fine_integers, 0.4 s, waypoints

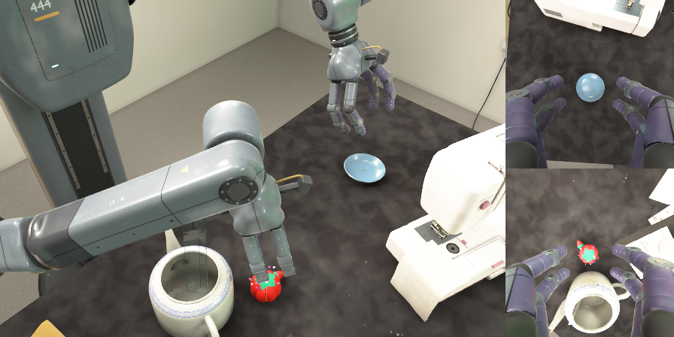R 617 22 154, 16 15 -98, 79 -62 3, 75, tips 22 -47 176, 22 47 176, -22 47 176, -22 -47 176. L 546 430 181, 45 7 -89, -2 -100 -9, 90, tips 22 55 176, 22 -54 176, -22 -54 176, -22 54 176. Camera 905 -327 802, -49 51 -71, 73 69 0
61652,2241,15410,-27461,-13414,-3271,7525,2211,-4723,17600,2211,4721,17594,-2211,4711,17552,-2211,-4730,17569,54597,43003,18100,-29798,633,-7023,8985,2211,5468,17620,2211,-5437,17611,-2211,-5399,17620,-2211,5435,17617

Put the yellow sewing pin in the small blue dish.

done
